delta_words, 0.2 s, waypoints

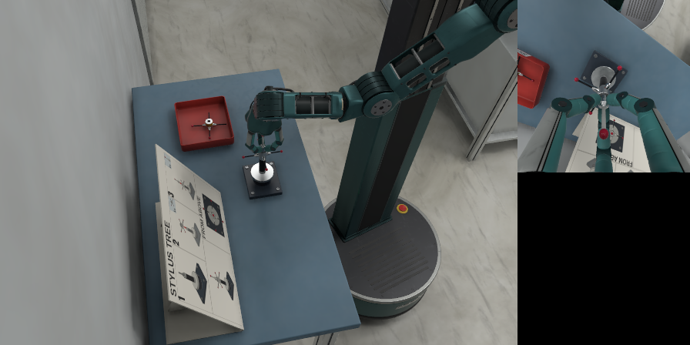R 20 1085 885, 0 100 0, 20 0 -98, 10, tips 0 -14 151, 12 7 151, -11 6 151. Base. Camera 1254, 1 81 59, 100 -1 0

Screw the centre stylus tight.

R up 1 cw 18 open 1t500499500i501500500m499500500 B501500500
